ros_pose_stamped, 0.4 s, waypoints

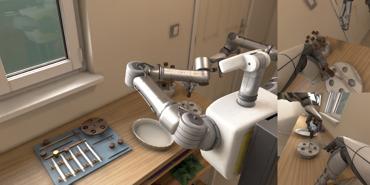R 559 -367 1025, -24 28 -93, 35 92 18, 104, tips 9 -10 133, 25 112 135, 6 113 135, -11 113 131. L 508 -137 1026, 1 1 -100, -98 18 -1, 16, tips 16 -32 134, 26 -64 135, 6 -64 135, -11 -46 60. Base. Camera -424 741 1799, 73 -42 -54, -51 -86 -1
right_pose: {position: {x: 0.5593, y: -0.3672, z: 1.0250}, orientation: {x: -0.162, y: -0.969, z: -0.119, w: 0.146}}
right_gripper: {position: 0.1037}
right_thumb: {thumb_x: 0.0088, thumb_y: -0.0100, thumb_z: 0.1331}
right_index: {index_x: 0.0249, index_y: 0.1123, index_z: 0.1349}
right_middle: {middle_x: 0.0065, middle_y: 0.1127, middle_z: 0.1353}
right_ring: {ring_x: -0.0113, ring_y: 0.1131, ring_z: 0.1313}
left_pose: {position: {x: 0.5079, y: -0.1370, z: 1.0255}, orientation: {x: -0.642, y: 0.767, z: 0.002, w: 0.008}}
left_gripper: {position: 0.0158}
left_thumb: {thumb_x: 0.0156, thumb_y: -0.0324, thumb_z: 0.1341}
left_index: {index_x: 0.0260, index_y: -0.0644, index_z: 0.1352}
left_middle: {middle_x: 0.0064, middle_y: -0.0643, middle_z: 0.1350}
left_ring: {ring_x: -0.0108, ring_y: -0.0462, ring_z: 0.0600}
base: {forward: 0.0000, left: 0.0000, turn_left: 0.000}

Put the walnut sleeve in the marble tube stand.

right_pose: {position: {x: 0.5593, y: -0.3672, z: 1.0249}, orientation: {x: -0.162, y: -0.969, z: -0.119, w: 0.146}}
right_thumb: {thumb_x: 0.0088, thumb_y: -0.0099, thumb_z: 0.1331}
right_index: {index_x: 0.0249, index_y: 0.1122, index_z: 0.1349}
right_middle: {middle_x: 0.0065, middle_y: 0.1127, middle_z: 0.1354}
right_ring: {ring_x: -0.0114, ring_y: 0.1130, ring_z: 0.1314}
left_pose: {position: {x: 0.5084, y: -0.1373, z: 1.0181}, orientation: {x: -0.642, y: 0.767, z: -0.001, w: 0.006}}
left_gripper: {position: 0.0006}
left_thumb: {thumb_x: 0.0157, thumb_y: -0.0439, thumb_z: 0.1310}
left_index: {index_x: 0.0248, index_y: -0.0585, index_z: 0.1332}
left_middle: {middle_x: 0.0062, middle_y: -0.0593, middle_z: 0.1330}
left_ring: {ring_x: -0.0108, ring_y: -0.0453, ring_z: 0.0606}
base: {forward: -0.0001, left: 0.0000, turn_left: 0.000}
